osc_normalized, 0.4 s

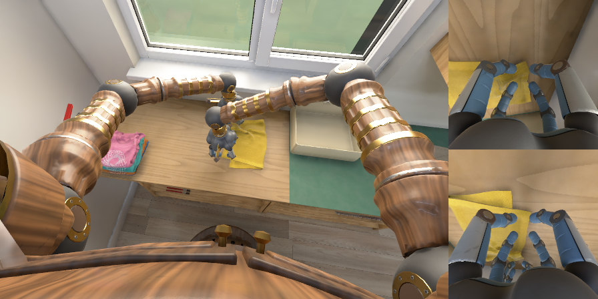R 559 80 899, 7 -11 -99, 71 71 -3, 44, tips 0 -32 179, 32 0 179, 0 32 179, -31 0 179. L 763 62 899, 14 -13 -98, 71 71 1, 44, tips 0 32 179, 32 0 179, 0 -32 179, -31 0 179. Base. Camera 103 11 1773, 46 7 -88, 15 -99 0

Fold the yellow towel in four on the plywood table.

[0.006, -0.011, -0.077, 0.000, 0.000, 0.000, 0.54, 0.000, 0.000, 0.000, 0.000, 0.000, 0.000, 0.000, 0.000, 0.000, 0.000, 0.000, 0.000, -0.010, 0.002, -0.071, 0.000, 0.000, 0.000, 0.55, 0.000, 0.000, 0.000, 0.000, 0.000, 0.000, 0.000, 0.000, 0.000, 0.000, 0.000, 0.000, 0.000, 0.000, 0.000]
